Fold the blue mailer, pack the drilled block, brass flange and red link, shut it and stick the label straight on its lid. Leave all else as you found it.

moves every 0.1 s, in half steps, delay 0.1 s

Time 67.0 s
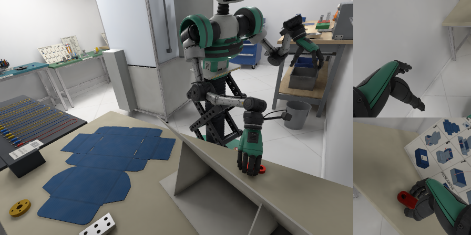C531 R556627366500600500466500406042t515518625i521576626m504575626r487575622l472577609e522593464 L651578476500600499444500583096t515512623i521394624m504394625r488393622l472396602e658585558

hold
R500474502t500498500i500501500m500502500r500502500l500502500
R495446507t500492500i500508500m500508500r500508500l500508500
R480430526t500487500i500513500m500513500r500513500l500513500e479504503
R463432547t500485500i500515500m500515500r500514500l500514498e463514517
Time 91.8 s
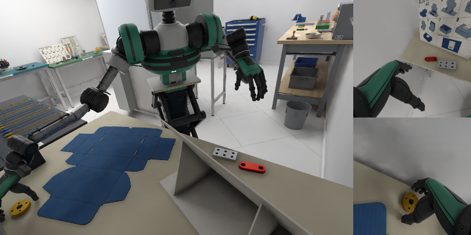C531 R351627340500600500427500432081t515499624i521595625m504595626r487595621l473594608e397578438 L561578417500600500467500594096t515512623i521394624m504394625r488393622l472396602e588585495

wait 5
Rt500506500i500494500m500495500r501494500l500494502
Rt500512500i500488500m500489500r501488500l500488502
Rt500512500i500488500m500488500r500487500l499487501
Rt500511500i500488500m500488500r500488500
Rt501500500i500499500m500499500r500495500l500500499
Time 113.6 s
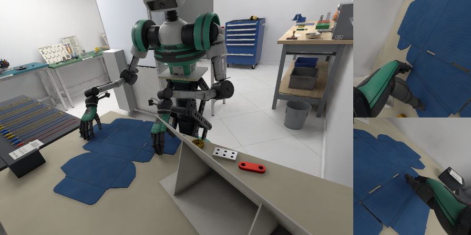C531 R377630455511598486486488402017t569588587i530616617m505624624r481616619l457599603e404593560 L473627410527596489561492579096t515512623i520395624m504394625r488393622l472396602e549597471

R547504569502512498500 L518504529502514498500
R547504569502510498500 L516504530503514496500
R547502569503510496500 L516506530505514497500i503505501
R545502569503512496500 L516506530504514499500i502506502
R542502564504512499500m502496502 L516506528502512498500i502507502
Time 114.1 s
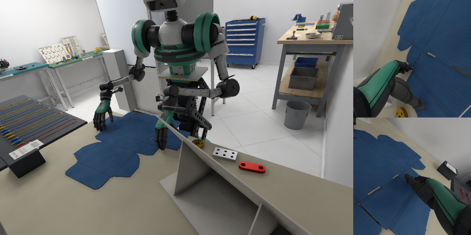C531 R388630472510598485475488404017t569588587i530616617m506623624r481616619l457599603e415594580 L477627416526596487570491571096t515512623i521397624m504394625r488393622l472396602e557597474

R537502556504508499500 L515506524503510496500i502508502
R529504542502506498500 L512506518505508497500i502508502
R522504531502506498500 L508506515505506497500i502508502
R519504527502504498500m500496502 L506506513503506496500i502509502
R519502527502504498500 L506508513502506498500e514494498
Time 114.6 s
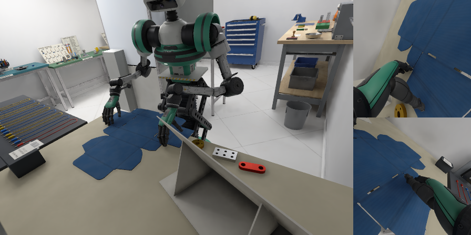C531 R396630484509598485467488406017t569588587i530616617m507624624r481616619l457599603e425592594 L480627421525596485575491566096t515512623i521400626m504394625r488393622l472396602e562596476

R513502520m499496502 L507508511
Rr499500500 L505508507505502497500
hold
hold
R482474500502496500500i500503499m499499500r500503498l499502498e480498495 L514474500505502497500
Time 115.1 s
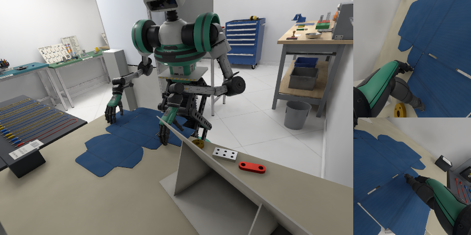C531 R398630487509598485466489407017t569588587i530616617m507624624r481616619l457599603e429590597 L481626422524596484576492564096t515512623i521402626m504394625r488393622l472396602e565595476

R462448497500488502500i502513493m499512493r499515491l497511493e454490494 L523446497505506497500
R444456482495476503500i503519488m499521487r498520487l496515490 L517450510504518499500i500497500
R433486471493468505500i503519485m500524483r497521484l496514490 L505478535508530497500i499489498
R426502466493464505500i502517484m500519483r498517483l497513488 L497496548510534497500i498488497
R426504464491464507500i501511488m500514485r499511488l498510489 L495498548510536499500
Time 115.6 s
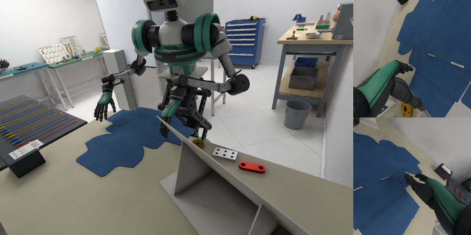C531 R386623483509598484484485402039t569588587i533637603m506647609r478640603l453615592e416587594 L484619427523596485585487551096t515512623i522400626m504394625r488393622l472396602e569592474

R426504464491464507500i501506493 L497498548510536499500
R426504464491464507500l499503496 L499498548510536499500
R426504464491464507500 L499498548510536499500
R428506464491464507500 L497498548510536501500
R428506464491462507500 L497498548510536499500
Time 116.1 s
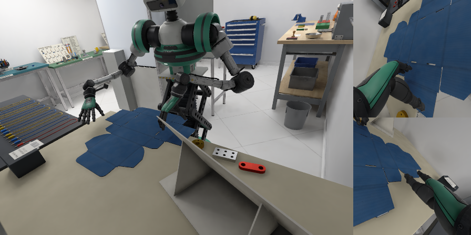C531 R367625474510597480519478404049t569588587i534646593m506657597r477648593l451624581e398583580 L483618439519597486597484520096t515512623i521396625m504394625r488393622l472396602e574589473

R434504467491466507500 L497498548510536499500
R458500480493478505500 L498498546510534499500
R485500494 L500498546510534499500
L499496548510536501500
L497496548508536501500
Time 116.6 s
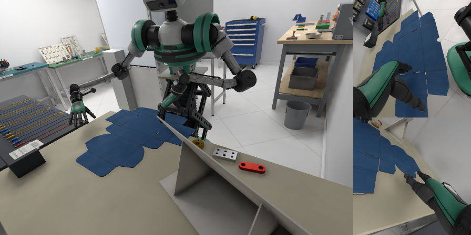C531 R356625468511597477539475411049t569588587i534646593m505657597r477648593l451624581e391582563 L482618452516598488598483487096t515512623i521396625m504394625r488393622l472396602e576587472

L497498548508536499500
L497498548510536499500
L498498546510536499500
L493502548510534499500
L477520551506522499500
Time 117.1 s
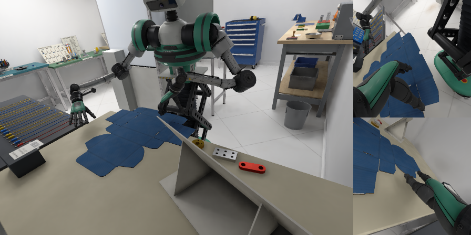C531 R356625468510597477538475411049t569588587i534646593m505657597r477648593l451624581e391582563 L481617465512599491588485454096t515512623i521396625m504394625r488393622l472396602e575587470

R502502498 L461536551504512501500
R505518497 L469536534
R511534493 L488526513
R513542492 L500518500
R516542490 L502516498
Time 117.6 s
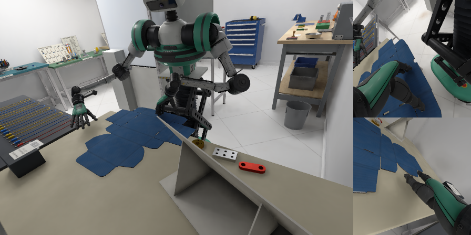C531 R357630467510597477538475411049t569588587i534646593m505657597r477648593l451624581e392583562 L475625473512599492583486447096t515512623i521396625m504394625r488393622l472396602e569591471

R513542492 L500516500
R513540492 L500516500
R509526495 L500512500
hold
hold
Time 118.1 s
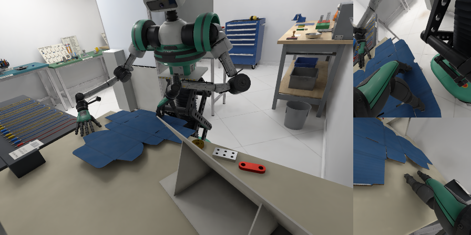C531 R360639465510597477538475411049t569588587i534646593m505657597r477648593l451624581e395586559 L475628473511599492584486447096t515512623i521396625m504394625r488393622l472396602e570591472

hold
R516500488
R531500478
R540500473
R540500473
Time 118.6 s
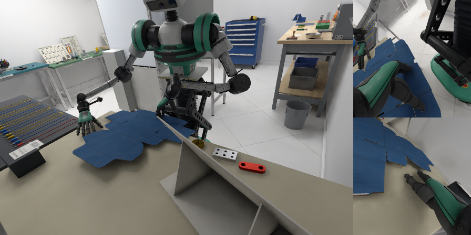C531 R364639462510597477538475411049t569588587i534646593m505657597r477648593l451624581e396587559 L475628473511599492584487447096t515512623i521396625m504394625r488393622l472396602e570591472

R540500473
R538500475 L498494498
R524498485 L491470489496500501500e487504494
R509500495 L479448477491502505500
L461460460482504512500
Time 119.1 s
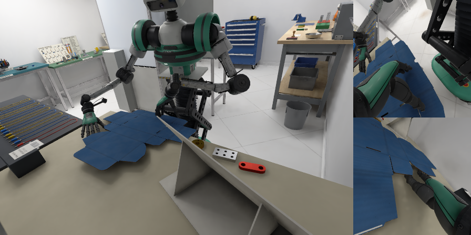C531 R372639457510597477538475411049t569588587i534646593m505657598r477648593l451624581e399589558 L474624471510599491584486447096t515512623i521396625m504394625r488393622l472396602e569591472

L449484449474504517500
L443498442471504518500
R500498500 L442500440469504518500
L442500438469506520500
Rm501500500 L445502444471506520500
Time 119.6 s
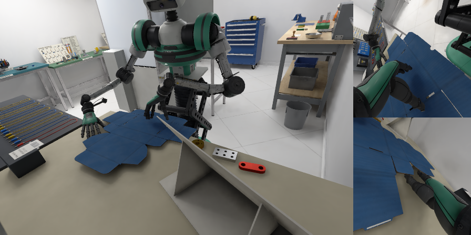C531 R372639457510597477538475411049t569588587i534646593m505657598r477648593l451624581e399589558 L460621456496594467584486447096t515512623i521396625m504394625r488393622l472396602e561592467

L466512465482504514500
L488522486
L500528500498500502500
L502526502
L500516502
